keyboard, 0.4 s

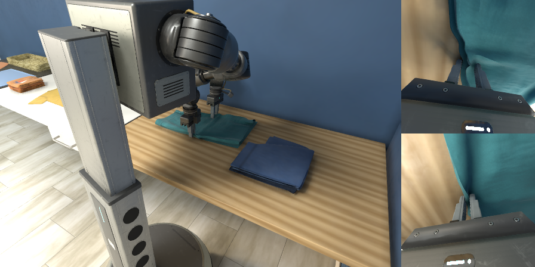R -50 640 1027, 3 100 4, 52 -5 85, 10. L 70 645 1235, -4 100 -7, -53 -9 -85, 31. Base. Camera 1460, -1 53 85, 100 1 0

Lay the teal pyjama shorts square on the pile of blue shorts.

R> x3 L> a1 s2 x4
